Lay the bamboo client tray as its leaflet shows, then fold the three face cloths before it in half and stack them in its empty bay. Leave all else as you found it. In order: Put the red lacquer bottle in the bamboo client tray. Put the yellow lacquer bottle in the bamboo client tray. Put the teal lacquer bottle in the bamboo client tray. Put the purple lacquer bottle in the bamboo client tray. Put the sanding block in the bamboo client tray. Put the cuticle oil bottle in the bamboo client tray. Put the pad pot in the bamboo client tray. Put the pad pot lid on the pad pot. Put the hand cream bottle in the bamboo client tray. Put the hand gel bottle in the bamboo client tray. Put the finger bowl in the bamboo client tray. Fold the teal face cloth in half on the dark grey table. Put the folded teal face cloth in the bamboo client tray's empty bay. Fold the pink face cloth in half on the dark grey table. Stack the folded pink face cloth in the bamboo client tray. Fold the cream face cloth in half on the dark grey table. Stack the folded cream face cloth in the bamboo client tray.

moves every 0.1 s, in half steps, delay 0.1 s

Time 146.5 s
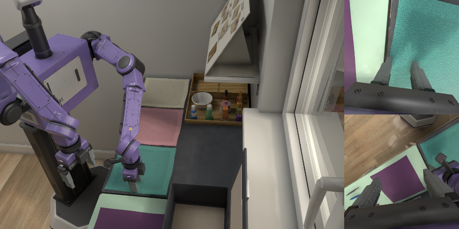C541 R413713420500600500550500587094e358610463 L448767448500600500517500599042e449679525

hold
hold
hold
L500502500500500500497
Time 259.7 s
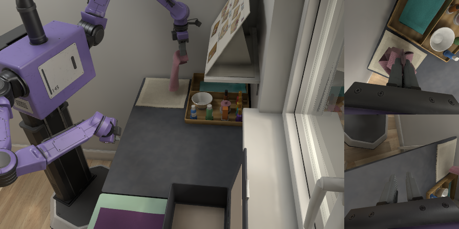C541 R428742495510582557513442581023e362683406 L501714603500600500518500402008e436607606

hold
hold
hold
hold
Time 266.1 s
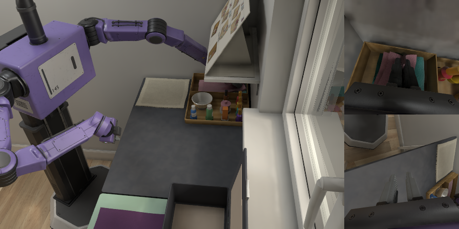C541 R428742495510582557513442581023e362683406 L574760592570570488484500401008e474667575

hold
hold
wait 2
L500504500500500502500
L498508500
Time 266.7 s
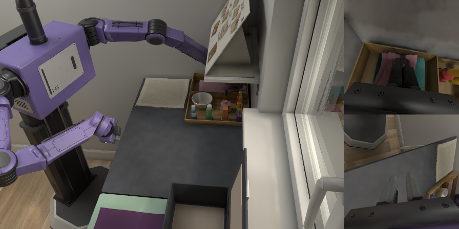C541 R428742495510582557513442581023e363683406 L574760592570570488484500401008e474669576

L498510500502500504500
L498510500
hold
hold
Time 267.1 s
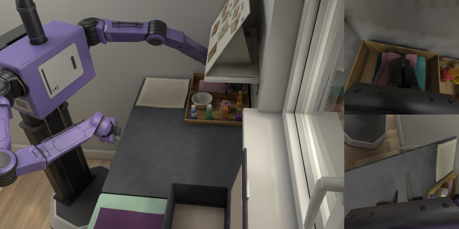C541 R428742495510582557513442581023e363683406 L574761592569572489484500401008e474669576

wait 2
L500504500500500500540
L500504500500500500540
L500502500500502500540
L500500502500502500526
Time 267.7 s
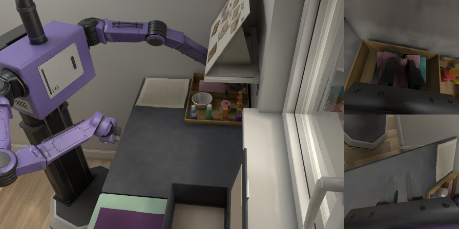C541 R428742495510582557513442581023e363683406 L574761592569572489484500401044e474670576

hold
L500502502
hold
hold
L498496502
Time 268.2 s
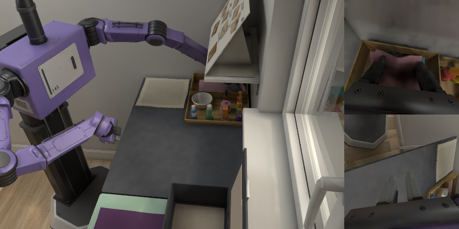C541 R428742495510582557513442581023e363683406 L574761592569572488483500401070e474670576

L494486502
Re500500500 L488474503500500498500e502460502
L484468503498500496500
L474464503498500494500
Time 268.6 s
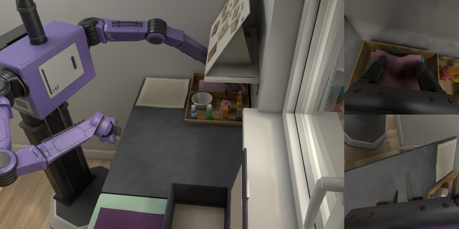C541 R428742495510582557513442581023e363683406 L573759592569571488483500401070e474666576

L462462504498500492500
L454458506498500490500
L449458510499500488500
L455464510499500488500
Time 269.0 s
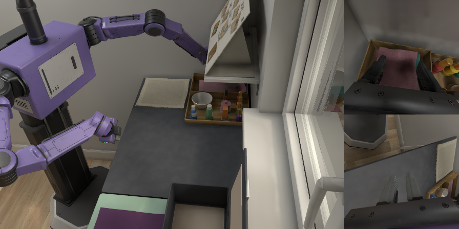C541 R428742495510582557513442581023e363683406 L567752593572568488483500401070e473656574

L464472508498500490500
L478482505
L490490504
hold
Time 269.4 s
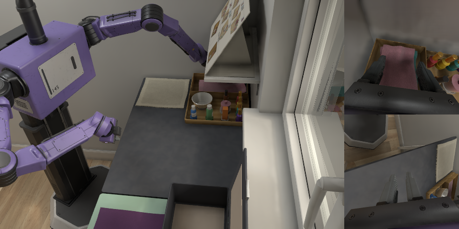C541 R428742495510582557513442581023e363683406 L560747594576563487483500401070e472649570

hold
hold
L480498503500500498524
L460496506498500496500
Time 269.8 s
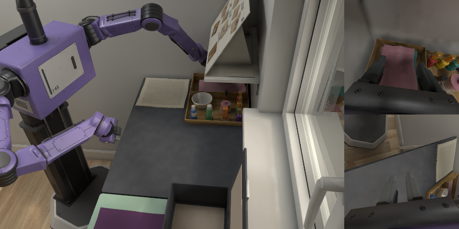C541 R428742495510582557513442581023e363683406 L559746595577563487483500401071e472649570

L439492509498500494500
L427490510
L421488510500498498500e487468483
L418486508500496500500e483460481
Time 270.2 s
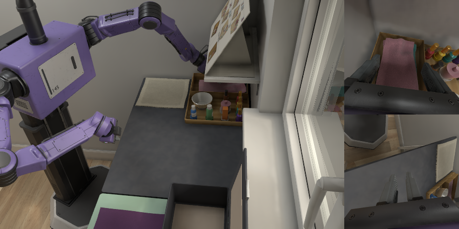C541 R428742495510582557513442581023e363683406 L548745596578561487483500401094e470645567

L406480503500492506500e477450479
L394474499501490512500e467438470
L388468495501488518500
L388466493501488520500
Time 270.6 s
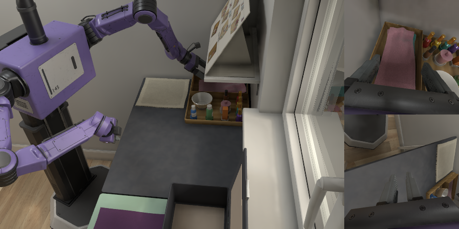C541 R428742495510582557513442581023e363683406 L531741597576564491488500401094e466637563

L400470493501488518500
L414476496501490516500
L436482497501492514500
L454488498e474468495
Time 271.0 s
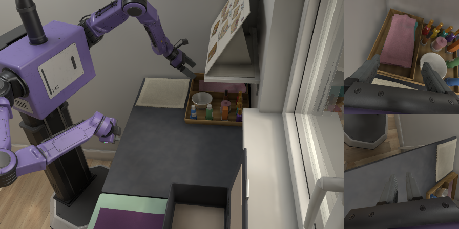C541 R428742495510582557513442581023e363683406 L513736596570572497496500400094e458626557

L474494497500498506500
hold
L498500500
hold
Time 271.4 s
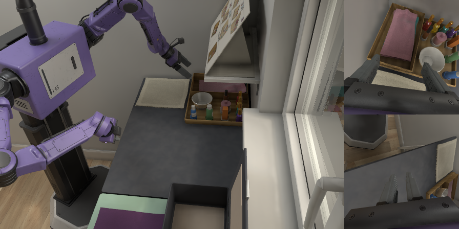C541 R428742495510582557513442581023e363683406 L509734595567574498497500400094e455622556

hold
L498500500500498500500
L494506498498496504500
L486516495492490510500
L476526491483482515500e503496514
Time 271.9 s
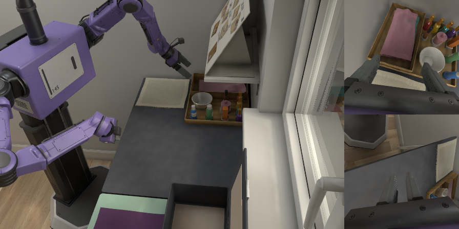C541 R428742495510582557513442581023e363683406 L508735595567575498498499400094e455622556

L465536486477472521500e503494520
L453544482471464529500e503492524
L441548475468456534500e504490534
L435550471466450538500e504488540
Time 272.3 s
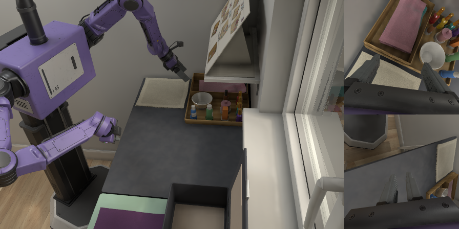C541 R428742495510582557513442581023e362683406 L503741593557582498514487402094e455621560

L428550466468444540500e504488546
L426546464470440541500e502490550
L426538460474438541500e501488552
L428530460478436541500e501490554
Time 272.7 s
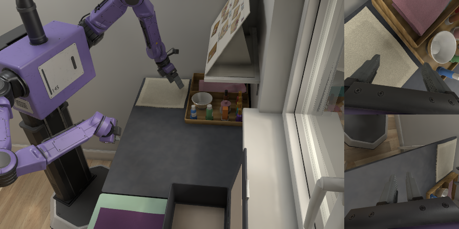C541 R428742495510582557513442581023e363683406 L490750587537593496550476417094e456619567

L432522463484436539500e499490554
L438516465490440536500e499492554
L446508467495444530500e497494552
L453502472497448524500
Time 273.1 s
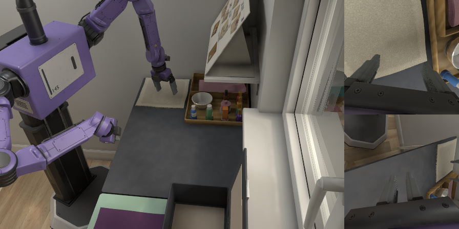C541 R428742495510582557513442581023e362683406 L478754581516599496583485446094e456617576

L463500476501454520500
L471498481501462516500e498500540
L481496485503470512500e498500536
L487496489502478508500e499500528
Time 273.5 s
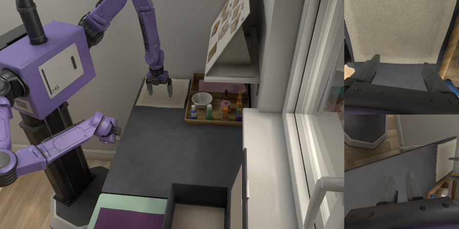C541 R428742495510582557513442581023e362683406 L471754576503600498596496473094e456617583

L492498494502486504500e499500516
Le500500508
hold
L498500500500498500500
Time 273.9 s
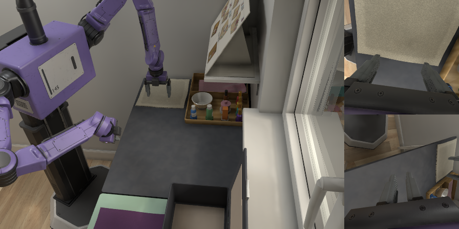C541 R428742495510582557513442581023e363683406 L469754574500600500599500483094e455617586

hold
hold
L500516500
L500534500
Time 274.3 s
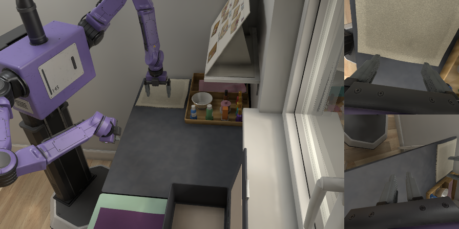C541 R428742495510582557513442581023e363683406 L469754574500600500599500484094e455617586

L502548500
L502550500
L500544500
L500536500
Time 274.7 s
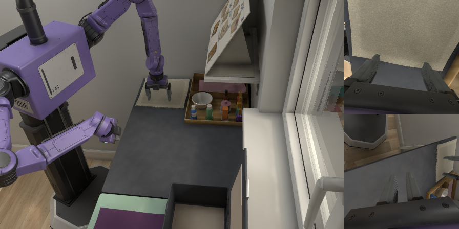C541 R428742495510582557513442581023e363683406 L469761575500600500599500484094e460623578

L498530498
L500528498
hold
L500508500
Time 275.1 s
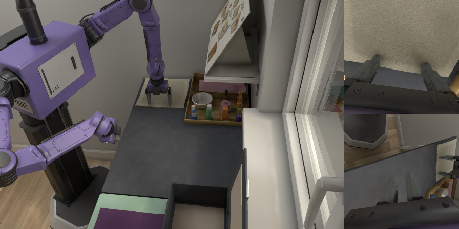C541 R428742495510582557513442581023e363683406 L469768574500600500599500484094e464629570

hold
hold
hold
L497502484
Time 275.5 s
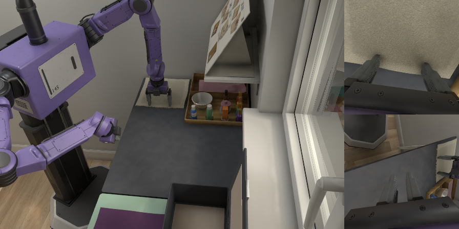C541 R428742495510582557513442581023e363683406 L469768574500600500599500484094e464630569

L494502466
L491502445
L489500433
L488500427
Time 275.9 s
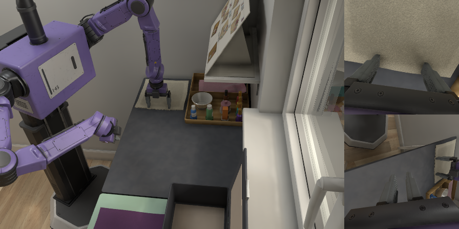C541 R428742495510582557513442581023e363683406 L468768569500600500599500484094e463630565

L488502425
L488502427
L490500427
L490500427
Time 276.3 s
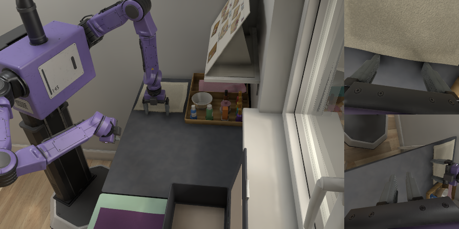C541 R428742495510582557513442581023e363683406 L465769555500600500599500484094e460630555

L489500429
L487500431
L487500431
L487500431
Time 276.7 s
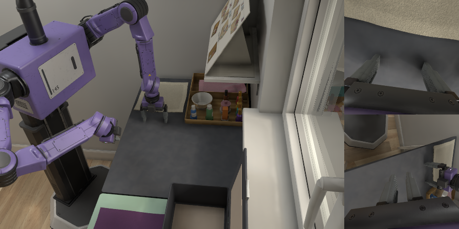C541 R428742495510582557513442581023e363683406 L464769543500600500599500484094e457630549

L489500431
L489500431
L489500431
L487500429
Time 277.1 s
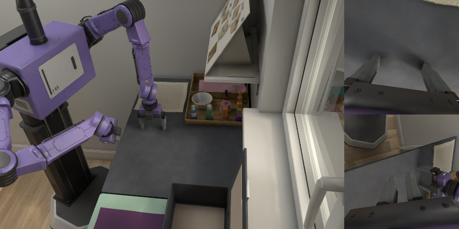C541 R428742495510582557513442581023e363683406 L461769530500600500599500484094e454631544

L487498431
L489498431
L489500435e497512486
L491500445e499512488
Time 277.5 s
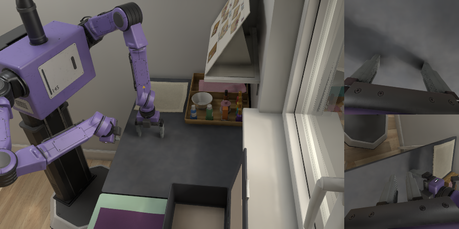C541 R428742495510582557513442581023e363683406 L459768518500600500599500484094e452632539

L492500460
L497500478
L498500490
hold
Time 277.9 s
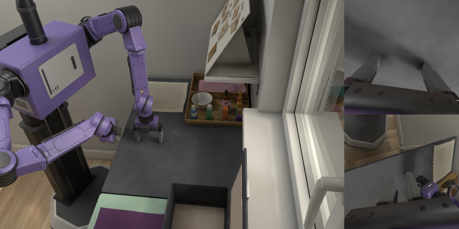C541 R428742495510582557513442581023e363683406 L458769511500600500599500484094e451634537

hold
hold
L501486514500500500466
L505470528
L509458555
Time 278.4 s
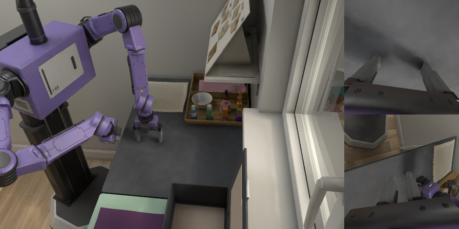C541 R428742495510582557513442581023e363683406 L458767512500600500599500484076e451634538

L512458577
L517472599
L519488611
L518500617
